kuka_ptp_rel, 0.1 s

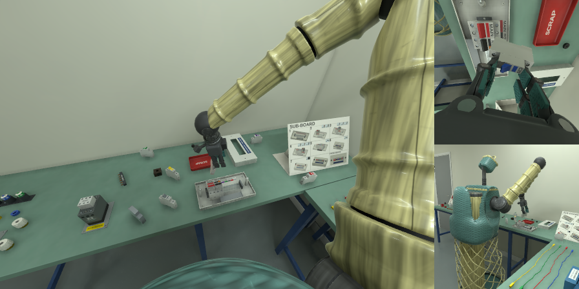R joints 147 25 31 129 -73 -56 2, 590 -181 202, 15 -26 -95, 93 -29 23, 43. Torso joints 673. Base. Camera 132 -27 674, 75 -23 -62, -30 -96 0

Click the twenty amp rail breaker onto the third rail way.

PTP_REL {A1 -1.12, A2 -1.05, A3 0.00, A4 -0.02, A5 1.41, A6 -3.78, A7 -6.39}
GRIP(33.7)
